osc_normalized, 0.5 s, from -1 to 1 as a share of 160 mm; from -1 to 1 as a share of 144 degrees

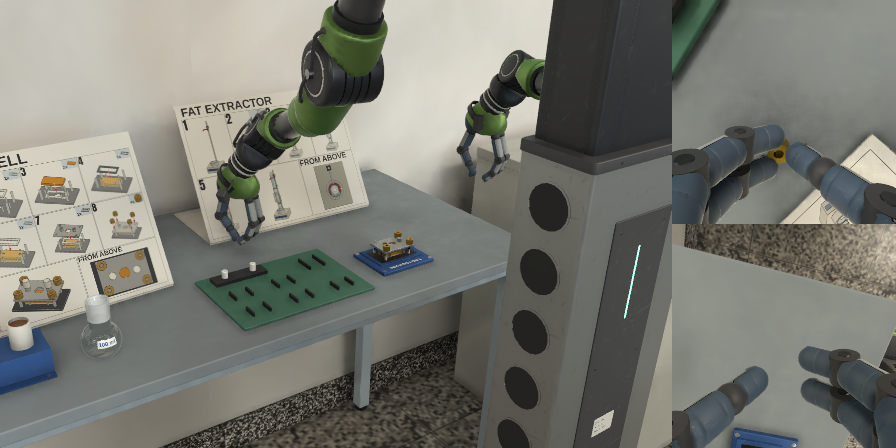R 389 -289 142, 0 0 -100, -95 -32 0, 20, tips 0 -19 146, 12 18 146, -12 18 146. L 580 201 34, -1 0 -100, 84 54 -1, 2, tips 0 10 145, 12 -8 146, -12 -11 147. Base. Camera -678 854 681, 75 -53 -40, -57 -82 2

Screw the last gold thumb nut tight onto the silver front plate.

[0.000, 0.000, 0.000, 0.000, 0.000, 0.000, 0.68, 0.000, 0.000, 0.000, 0.000, 0.000, 0.000, 0.000, 0.000, 0.000, -0.041, -0.055, 0.161, -0.002, 0.001, 0.278, 1.00, 0.000, 0.000, 0.000, 0.000, 0.000, 0.000, 0.000, 0.009, -0.002, 0.000, 0.000, 0.000]
